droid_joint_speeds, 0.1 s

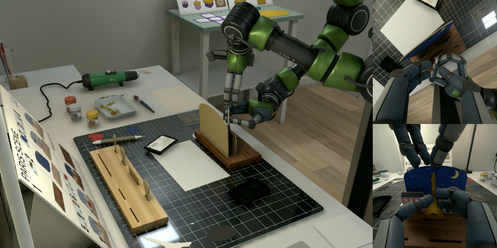R joints -29 -22 81 115 -48 -40, 383 38 98, 85 52 -5, 52 -85 7, 3, tips 0 -11 130, 12 9 130, -12 10 130. L joints -22 -9 119 36 -98 108, 376 43 167, 8 4 -100, -20 -98 -5, 13, tips 0 15 145, 12 -15 147, -12 -15 147. Torso joints 702. Base. Camera 466 1067 634, 3 -88 -47, -100 -4 0

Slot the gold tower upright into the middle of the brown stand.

[0.00, 0.00, 0.00, 0.00, 0.00, 0.00, 1.00, 0.000, 0.000, 0.000, 0.000, 0.000, 0.000, 0.000, 0.000, 0.000, -0.03, -0.02, -0.13, -0.02, 0.14, -0.07, 0.89, 0.000, 0.000, 0.000, 0.000, 0.000, 0.000, 0.000, 0.000, 0.000, 0.000, 0.000, 0.000, 0.00]
